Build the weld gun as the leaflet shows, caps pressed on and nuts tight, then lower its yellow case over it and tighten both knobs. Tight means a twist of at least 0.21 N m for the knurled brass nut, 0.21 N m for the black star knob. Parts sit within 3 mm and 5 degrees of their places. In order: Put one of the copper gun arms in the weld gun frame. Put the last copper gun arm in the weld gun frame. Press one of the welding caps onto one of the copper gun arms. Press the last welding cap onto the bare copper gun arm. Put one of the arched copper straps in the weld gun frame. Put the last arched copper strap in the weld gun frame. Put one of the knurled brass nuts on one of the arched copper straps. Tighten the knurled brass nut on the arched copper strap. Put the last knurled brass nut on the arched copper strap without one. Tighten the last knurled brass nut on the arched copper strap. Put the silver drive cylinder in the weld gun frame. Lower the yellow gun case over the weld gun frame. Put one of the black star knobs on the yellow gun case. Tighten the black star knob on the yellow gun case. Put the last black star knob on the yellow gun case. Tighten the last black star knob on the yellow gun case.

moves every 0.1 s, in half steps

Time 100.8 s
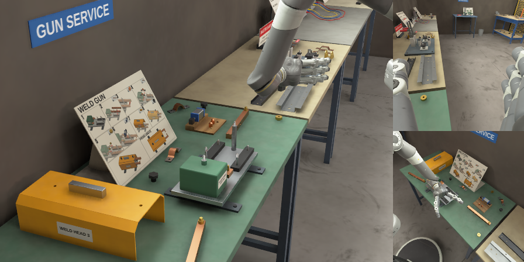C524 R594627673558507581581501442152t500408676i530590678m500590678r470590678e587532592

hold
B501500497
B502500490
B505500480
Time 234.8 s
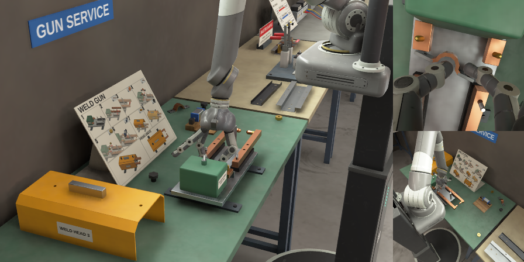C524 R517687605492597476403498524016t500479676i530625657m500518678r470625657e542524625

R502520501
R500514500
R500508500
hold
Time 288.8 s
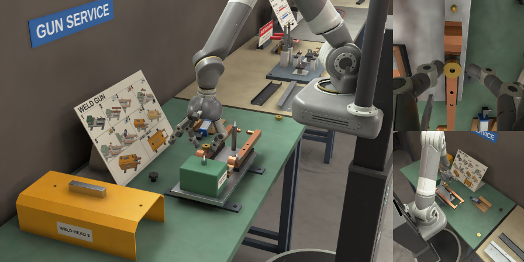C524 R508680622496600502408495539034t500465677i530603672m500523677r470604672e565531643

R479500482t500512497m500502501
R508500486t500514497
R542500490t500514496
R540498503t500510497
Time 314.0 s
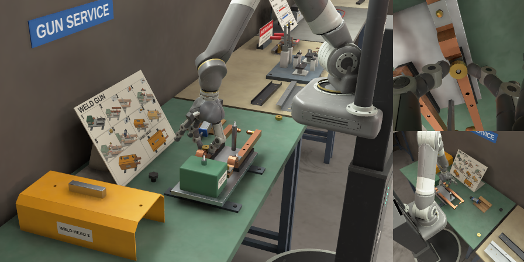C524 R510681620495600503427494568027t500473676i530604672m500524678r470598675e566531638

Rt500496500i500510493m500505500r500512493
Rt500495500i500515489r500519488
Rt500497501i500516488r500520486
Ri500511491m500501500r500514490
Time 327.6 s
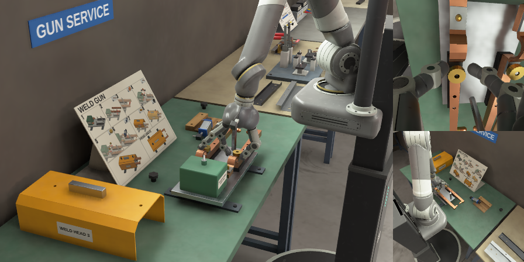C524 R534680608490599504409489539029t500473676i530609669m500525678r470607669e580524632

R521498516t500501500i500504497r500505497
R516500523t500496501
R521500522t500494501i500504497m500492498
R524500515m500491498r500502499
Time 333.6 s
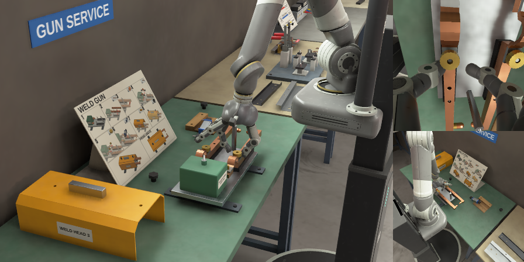C524 R534681615491599504409490539031t500467676i530622659m500522677r470622659e579524635

R486500472t500506499m500504501
R480500471t500507499
R475500478t500510499
R488500482t500512498
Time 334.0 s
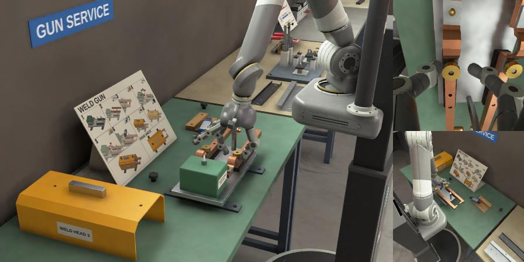C524 R533681610491599504408490539038t500464677i530623658m500525678r470623658e578525633

R524502486t500514497
R542500494t500513497
R534500508
R518500519t500499500r500501500
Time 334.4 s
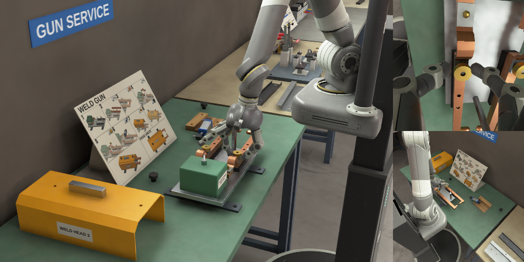C524 R537681608489599504409488539030t500477675i530623658m500530679r470623658e581524632

R516500523t500495501m500495499
R521500518m500494499
R523500512t500496501m500493499
R503500512m500491498
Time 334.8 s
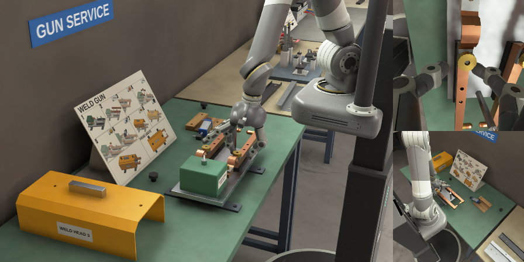C524 R541681612489599504409489539035t500473675i530623658m500531679r470624658e583523633

R461500520m500490498
R444500517m500492498
R468502499i500501499m500499500
R487500481m500503501
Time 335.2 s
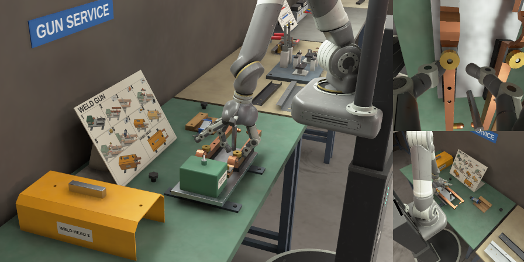C524 R534681615491599504409490539031t500467677i530623658m500522677r470624658e579524635

R486500472t500506499m500504501
R479500473t500507499
R475500478t500510498
R488500482t500513498
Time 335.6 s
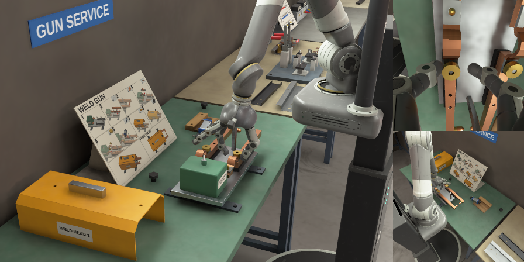C524 R532681609490599504409490539038t500464677i530624657m500525678r470624658e578525633

R524502485t500514497
R543500493t500514497
R534498508t500507498
R517500521t500498500r500501499
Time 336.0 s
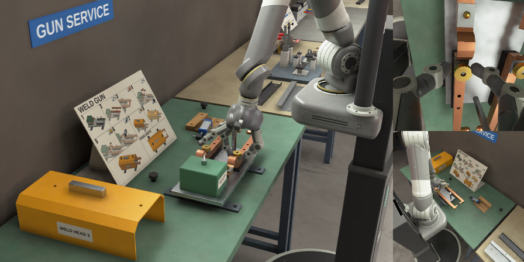C524 R537681608489599504409488539030t500477675i530624657m500531679r470624658e581524631

R515502524t500495501
R522500519m500494498
R524500511m500493498
R519500506t500498501m500492498
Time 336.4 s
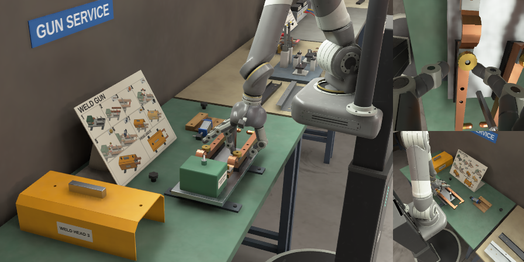C524 R541681612489599504409489539035t500473675i530624657m500531679r470625657e583523633

Rm500490497
Rm500490497
Rm500490497
Rm500489498
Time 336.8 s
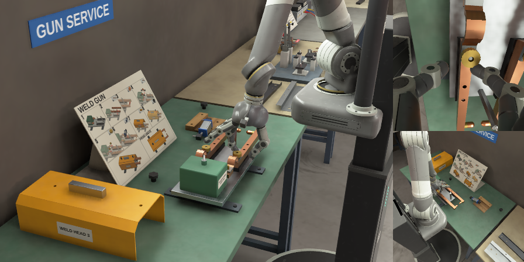C524 R542681613490599504409489540034t500472676i530624657m500529678r470625657e584523633

Rm500489498
hold
Rm500490497
hold
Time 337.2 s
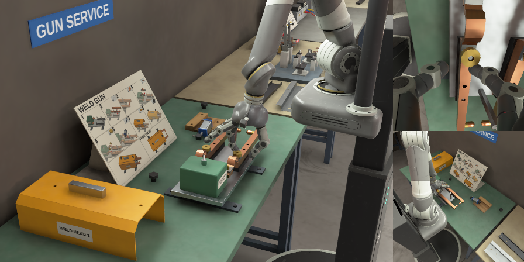C524 R542681613490599504409489540031t500472676i530624657m500527678r470625657e584523633

hold
Rm500491497
Rm500491497
hold
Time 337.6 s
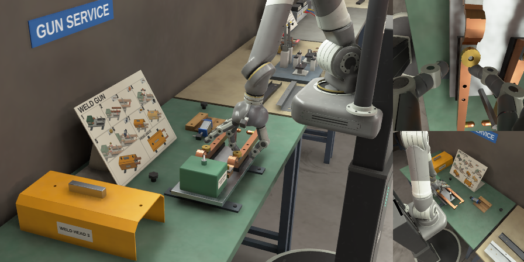C524 R542681613490599504409489540031t500472676i530624657m500526678r470625657e584523633

hold
hold
R466498507
R436498516
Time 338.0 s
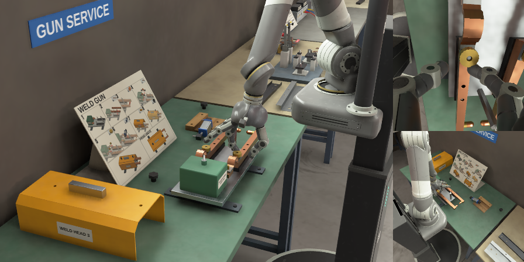C524 R541681613490599505409489540029t500472676i530624657m500524678r470625657e582523633

R450500504
R483500488m500505502
R487498475t500505499m500507503
R482502470t500507498m500507502
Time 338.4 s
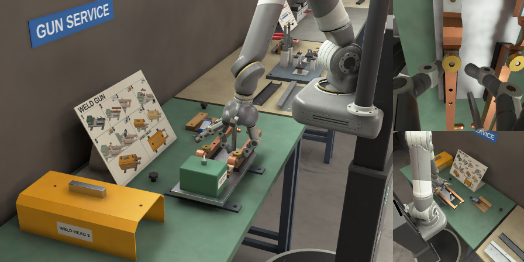C524 R534681613491599504409490539030t500466677i530624657m500520676r470625657e579524634

R476502476m500504501
R479500482t500511497
R509500484t500513497
R540500489t500514497m500501500
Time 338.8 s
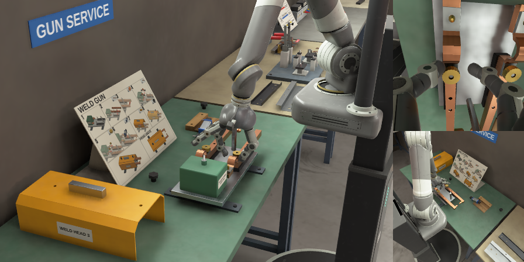C524 R532681608490599504409489539035t500466677i530624657m500525678r470625657e578525632

R540498503t500510497
R523500517t500501500
R516502523t500496501
R519500521t500494502m500493499
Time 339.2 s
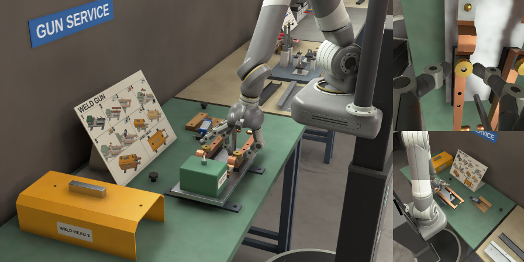C524 R538681610489599504409489539032t500476675i530624657m500531679r470625657e582523632

R522500514m500492498
R515500511m500491498
R477500516m500489497
R445500521m500490497
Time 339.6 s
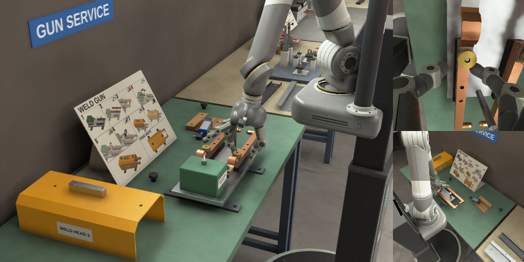C524 R539681613489599504409489539030t500472676i530624657m500526678r470625657e582523633

R456502507m500497499
R483500488m500502501
R487498475t500505499m500504501
R482502470t500507499
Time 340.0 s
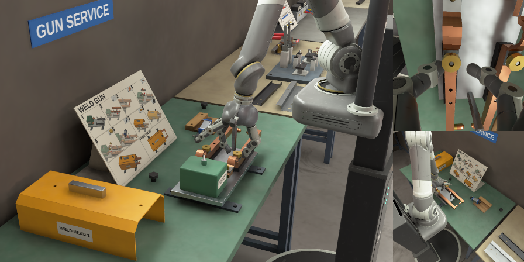C524 R534681614491599504409490539034t500466677i530624657m500523677r470625657e579525634

R476502474t500509498
R480500480t500511498
R509500484t500513497
R540500489t500514497
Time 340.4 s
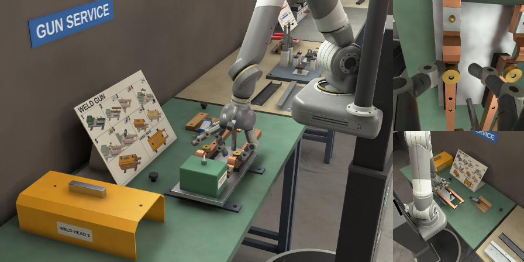C524 R533681608490599504409489539033t500469677i530624657m500526678r470625657e578525631

R540498503t500510497
R522498514t500501500
R516502523t500496501
R519502521m500493499
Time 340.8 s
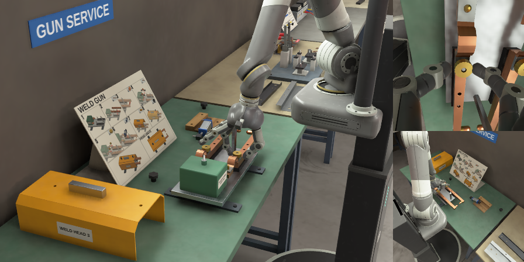C524 R538681610489599504409489539032t500476675i530624657m500531679r470625657e582523631

R524500515t500496501m500492499
R517500512m500491499
R477500516m500489498
R443500521m500489497e466512522
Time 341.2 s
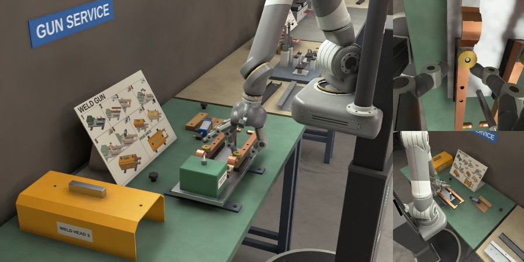C524 R539681613489599504409489539030t500473676i530624657m500526678r470625657e582523633

R455500508t500499500m500496499e471510516
R483500488m500502500e490506498
R487500475t500505499m500504501e495506487
R483500469t500507499m500504501e493506486
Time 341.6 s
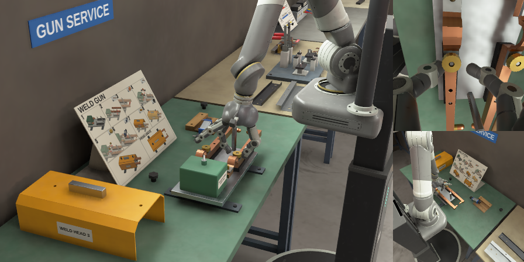C524 R534681613491599504409490539034t500466677i530624657m500523677r470625657e578525634

R476500474t500509499
R480500480t500511498
R511500485t500513497
R540500489t500514497
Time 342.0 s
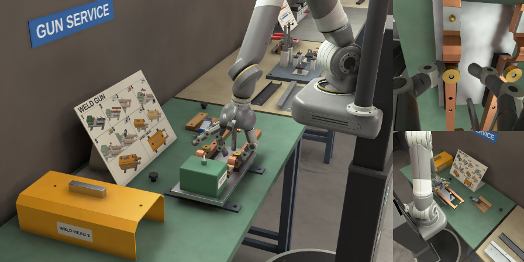C524 R533681608490599504409489539033t500469677i530624657m500525678r470625657e578525632

R539500502
R522500514t500501500
R516502523t500496501
R520502524t500495501m500493498
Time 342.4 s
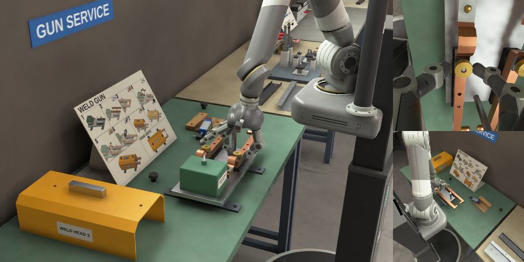C524 R538681610489599504409489539032t500476675i530624657m500531679r470625657e581524632

R523500517t500496501m500492498
R523500508m500491498
R514500502m500490497
Rt500499500m500489497
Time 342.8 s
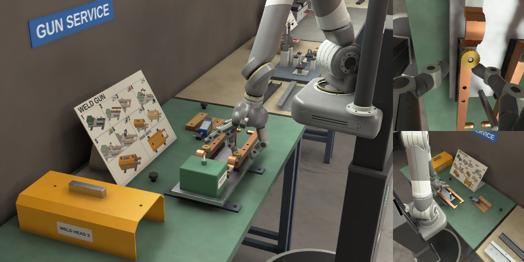C524 R542681612489599504409489540035t500473676i530624657m500532679r470625657e583523632

Rm500488497
Rm500488497
R496500498m500487497
R467500510m500487497
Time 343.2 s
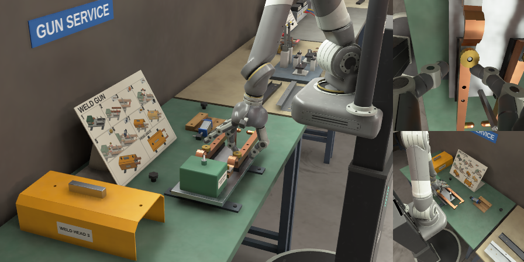C524 R541681613490599504409489540033t500472676i530624657m500528678r470625657e583523633

R440498517m500488497
R454498506
R483500488m500505501
R487500475t500505499m500508502
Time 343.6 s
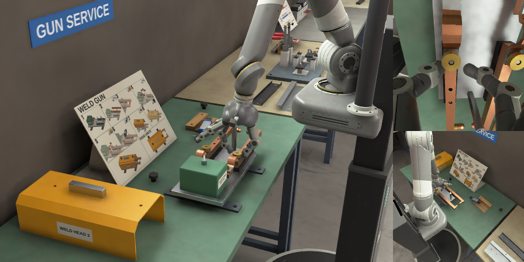C524 R534681613491599504409490539029t500467677i530624657m500519676r470625657e579524635

R482500470t500506499m500508502
R476500474t500508498
R477500479t500511498
R495500482500502504500t500513497
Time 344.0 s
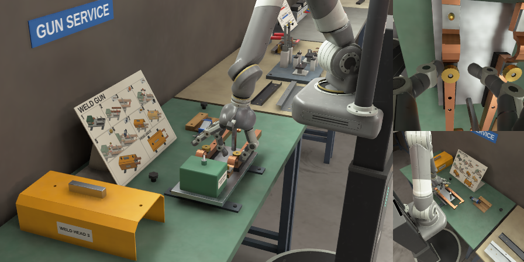C524 R532681608490599505409489539037t500465677i530624657m500525678r470625657e577526632

R515500485501500507500t500514497
R517498492502500505500t500513497
hold
Rt500501500
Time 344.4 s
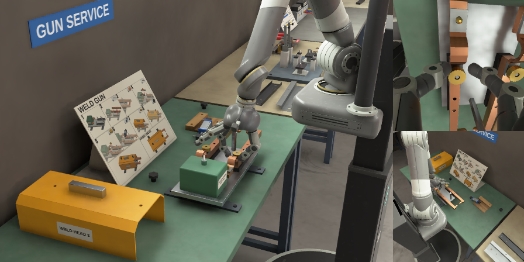C524 R534681607487599506409486539026t500476675i530624657m500525678r470625657e580525629

Rt500499500
Rt500495500m500503500
Rt500495500
R501502503500494500500t500494501
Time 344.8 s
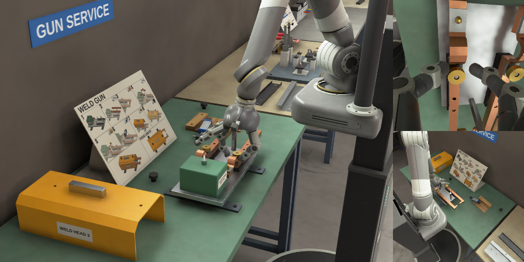C524 R534681607487599505409486539032t500472675i530624657m500528678r470625657e580525629

R502500505500478500500t500496501
R505500509500464500500
R506500511500456500500
R504500511500454500500
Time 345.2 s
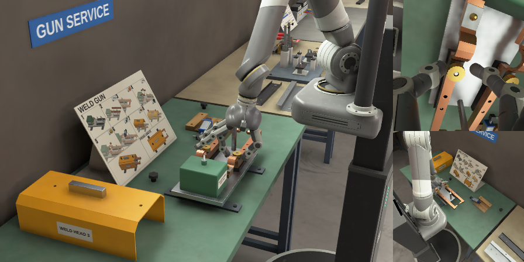C524 R535681608486599502402486516035t500469676i530624657m500528678r470625657e580524632

R504498511500456500500
R504498511500462500500
R502500505500478500500
hold
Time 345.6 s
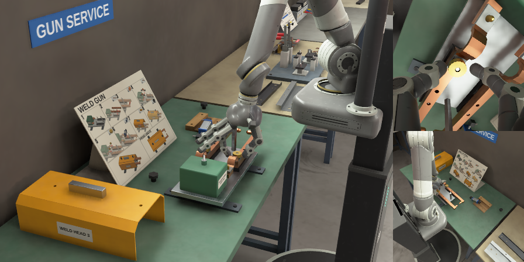C524 R535681610486599499402486488036t500469676i530624657m500528678r470625657e580524637

hold
hold
Rt500504500m500496500
Rt500505500m500490500
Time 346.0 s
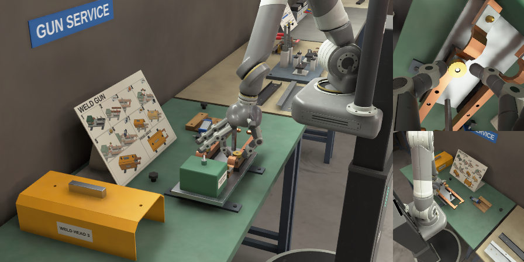C524 R535681610486599499402486489033t500471676i530624657m500527678r470625657e579524637

Rt500505500m500495500
Rt500500499m500496500
Rt500504499m500495499r500499501
Rt500512496i500495504m500483494r500495505
Rt500520493i500493506m500472488r500493506
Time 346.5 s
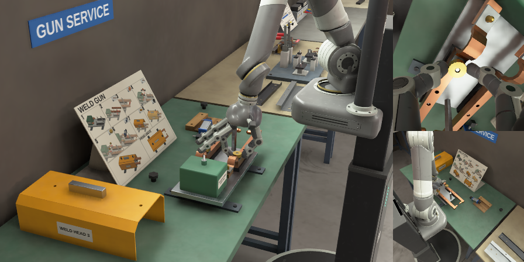C524 R535681610486599499402486489026t500472676i530624658m500521678r470624658e579524637

Rt500522492i500492506m500470486r500493506
R499498502500502500500t500522492i500492506m500470486r500492506
R500498500498514499500i500492506r500492506
R501498498498530499500i500492505r500492506
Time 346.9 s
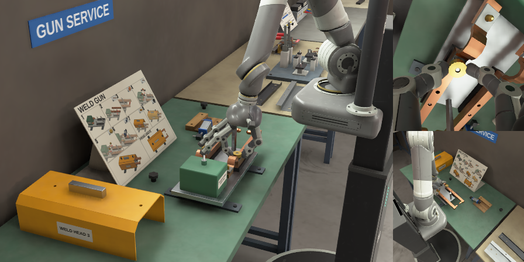C524 R535681610487599499401487493024t500474675i530614665m500521678r470614665e579524637

R501498498500546500500i500492505r500492505
R499498497500556500500i500492505r500492505
R499498497500560500500i500492505
R499498497502562501500i500492504m500470486r500493504
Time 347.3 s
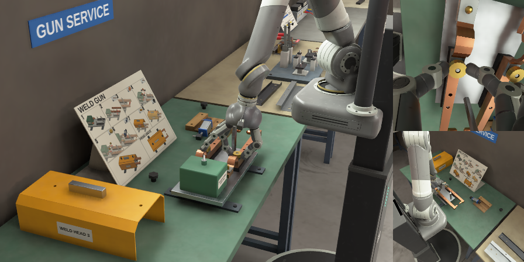C524 R535681610488599504406487532023t500475675i530606670m500520678r470605671e580524631

R500498500500564500500i500492505
R500498500500560500500i500492504e499504487
R500498500500536500500r500497501
R500498500500512500500
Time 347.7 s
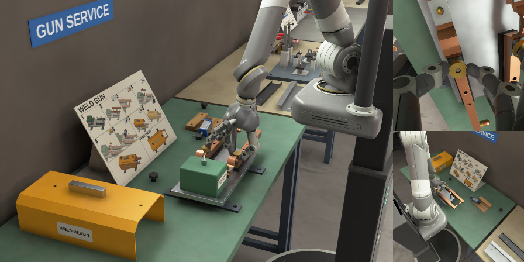C524 R535681610490599509426487566023t500475675i530597675m500521678r470600674e580525628

Rr500497501
Rr500496501
Rt500515495m500476490r500497501
R500498500499500502500t500505498i500499500m500492497r500501500
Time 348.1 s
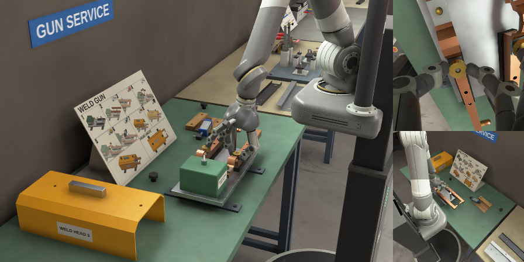C524 R535681610490599509426487566023t500474675i530596675m500521678r470595676e580525628

R500498500499494502500t500499500i500499500m500501500r500503499
R500500500500468500500t500498500i500501500m500502500
R499500502500442500500t500497500i500501500m500503500
R501498503500428500500t500496500m500503500
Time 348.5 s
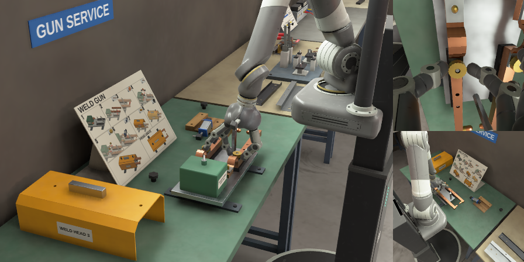C524 R535681610487599505409486540029t500471676i530599674m500524678r470598675e581524630

R501498503500424500500
R500502500500426500500t500498500i500496502
R497504501501436498500t500500499i500504498m500503500r500506497
R499502502501462498500t500501500i500516491r500516491
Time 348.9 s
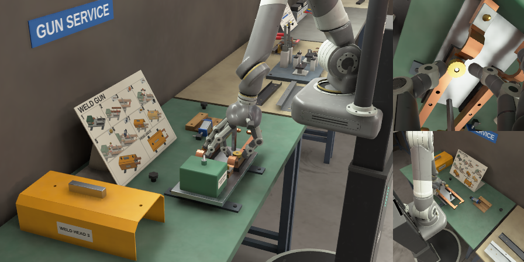C524 R535681610486599499401486490034t500469675i530599674m500527678r470601674e580524637

R502500501i500519489r500516490
Rt500500501i500516489r500515490
Ri500512491r500511491
Rt500503500i500510492m500495500r500511491
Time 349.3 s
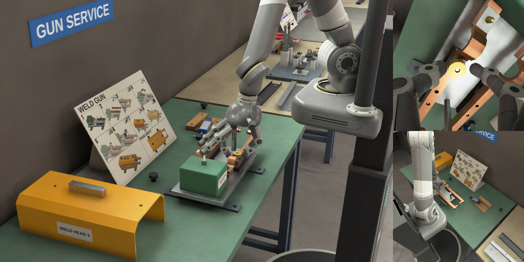C524 R535681610487599498402486488035t500469676i530617663m500528678r470618663e579524638

Rt500505500r500507494
Rt500505500m500495500
Rt500501500i500501499m500495500
Rt500501500m500499500
Rt500509497i500498502m500488496r500497502
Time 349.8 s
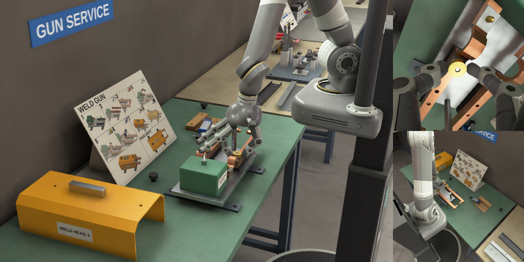C524 R535681610487599498402487488028t500472676i530624658m500523678r470624657e579524638

Rt500517494i500495504m500477490r500493506
Rt500523491i500492507m500470486r500493506
R500498500500502500500t500521492i500491507r500492506
R500498500499516502500t500522492i500492506m500470487r500492506
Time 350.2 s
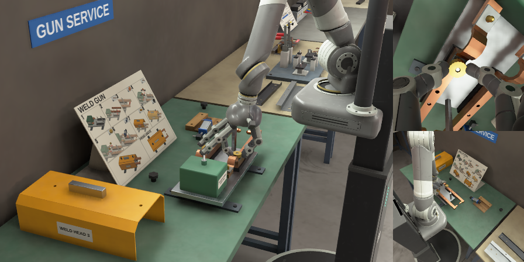C524 R535681610487599499401487491023t500474675i530615665m500521677r470616664e579524638

R501500498499532502500t500521492i500492506r500492506
R501498498500544500500i500492505r500492505
R498498499500554500500i500493504m500470486r500492505
R498500499500560500500i500497502r500492505
